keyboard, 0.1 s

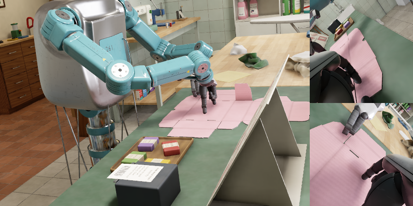R 152 486 1479, 1 100 1, 46 -1 89, 63, tips 16 -7 124, 15 97 126, 6 44 68. L 120 501 1660, -4 99 -13, 29 14 95, 16, tips 17 -24 107, 17 -67 107, 6 -44 74. Base. Camera 501, -4 29 96, 99 13 0

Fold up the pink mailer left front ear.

R> x15 thumb 0 -2 0 index 0 2 0 middle 0 0 -2 L> r4 k2 x2 thumb 0 -1 0
